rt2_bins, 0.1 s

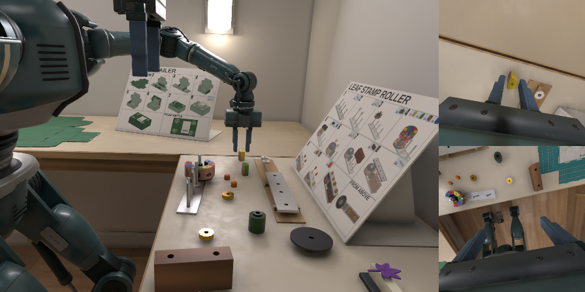R 317 -153 305, 0 0 -100, 0 -100 0, 110. L 530 291 40, 1 -1 -100, 100 3 1, 28. Base. Camera 410 -676 328, 5 96 -28, 100 -4 3

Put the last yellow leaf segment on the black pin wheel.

0 128 128 128 128 128 128 0 129 128 127 128 128 128 190 128 128 128
